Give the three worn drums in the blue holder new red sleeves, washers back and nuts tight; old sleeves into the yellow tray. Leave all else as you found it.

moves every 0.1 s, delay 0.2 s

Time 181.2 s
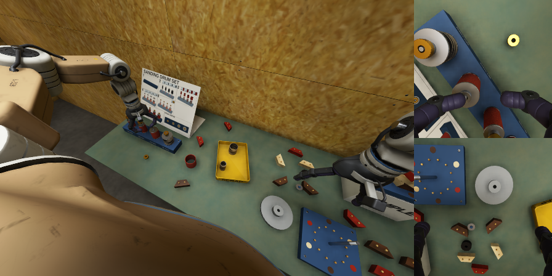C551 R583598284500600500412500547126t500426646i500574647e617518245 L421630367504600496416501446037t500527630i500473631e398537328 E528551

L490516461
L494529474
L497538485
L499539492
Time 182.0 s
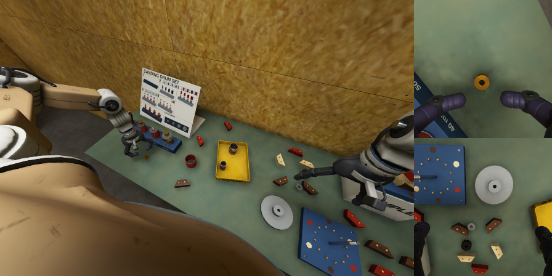C551 R583598284500600500412500547126t500426646i500574647e617518245 L416652347504600495416501446037t500527630i500473631e387543319 E528551

hold
hold
hold
hold
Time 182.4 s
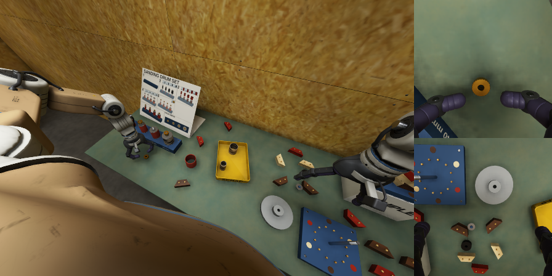C551 R583598284500600500412500547126t500426646i500574647e617518245 L416655347504600495416501446037t500527630i500473631e389545320 E528551

hold
L501498500
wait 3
L501505498502500501500
L501512498503500503500
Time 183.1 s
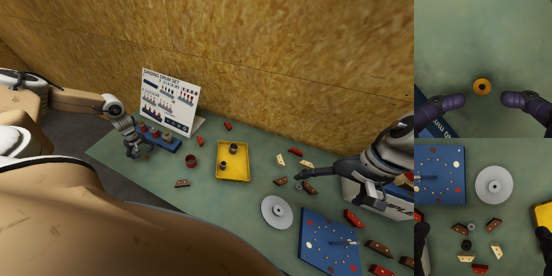C551 R583598284500600500412500547126t500426646i500574647e617518245 L416655348504600496416501446037t500527630i500473631e389545320 E528551

L502514498503500503500
L501513498503500502500
L500511498502500501500e508504506
L500508499e508503506
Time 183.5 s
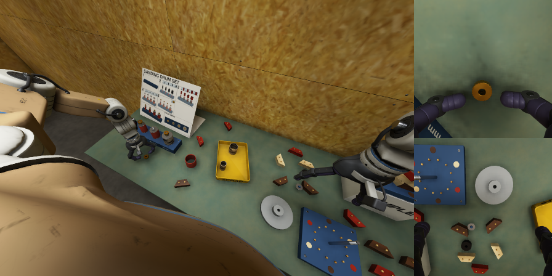C551 R583598284500600500412500547126t500426646i500574647e617518245 L416659348502600498416500446037t500527630i500473631e391548322 E528551

L501503499
hold
hold
L500498499t500496500i500505500
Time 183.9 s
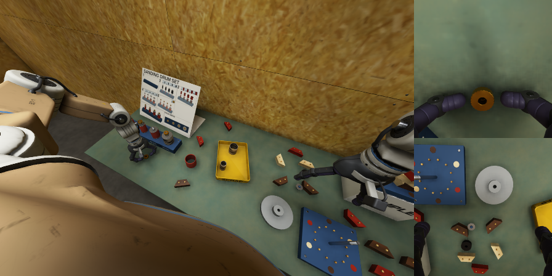C551 R583598284500600500412500547126t500426646i500574647e617518245 L416664348500600500416500446037t500527630i500473631e393549323 E528551

hold
Lt500496500i500505500
Lt500497500i500505500
Li500505500
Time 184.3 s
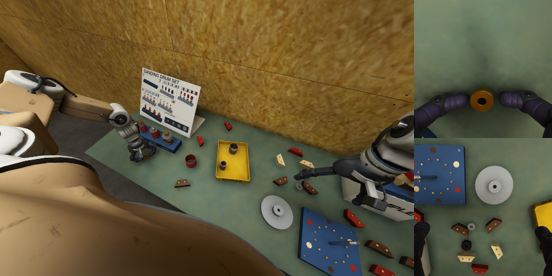C551 R583598284500600500412500547126t500426646i500574647e617518245 L416664348500600500416500446031t500524630i500476631e393549323 E528551

Lt500497500i500505500
Lt500497500i500505500
Lt500500499i500502499
Lt500498498i500506497
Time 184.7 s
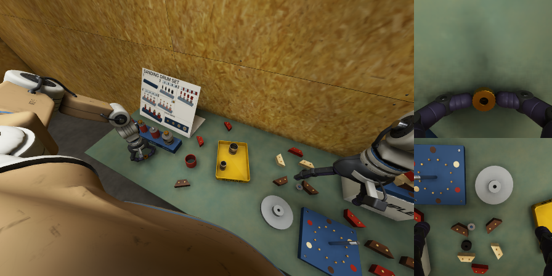C551 R583598284500600500412500547126t500426646i500574647e617518245 L416664348500600500416500446024t500522630i500481631e393549323 E528551

Lt500495497i500509495
Li500509495
Lt500493497i500510495
Li500510496
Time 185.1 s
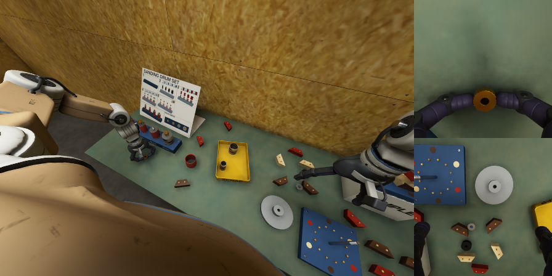C551 R583598284500600500412500547126t500426646i500574647e617518245 L416664348500600500416500446021t500521630i500483630e393549323 E528551

hold
hold
L501489499
L501477499
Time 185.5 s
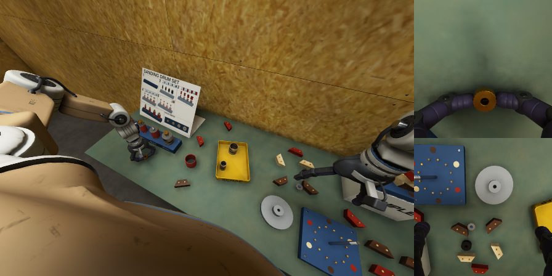C551 R583598284500600500412500547126t500426646i500574647e617518245 L416664348500600500416500446020t500521629i500484630e393549323 E528551

L500464498
L500454499
L501448501
L502447505
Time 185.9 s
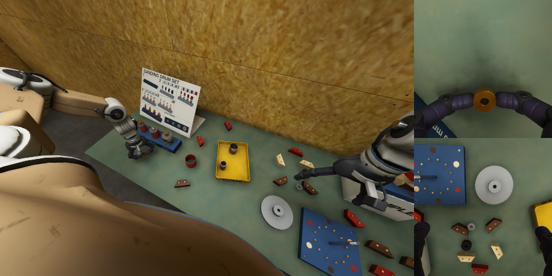C551 R583598284500600500412500547126t500426646i500574647e617518245 L416655348501600500416501446020t500520629i500484630e389545320 E528551

L505452516
L509461528
L513475539
L514487546e537491531
